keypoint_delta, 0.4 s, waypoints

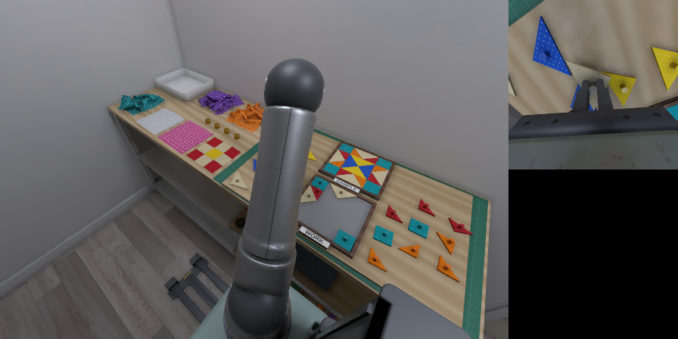R 111 598 636, 0 100 0, 86 0 50, 12. Base. Camera 1487, 0 72 69, 100 0 0

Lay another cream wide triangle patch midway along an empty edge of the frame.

R554500360510499504489499494 B500500500
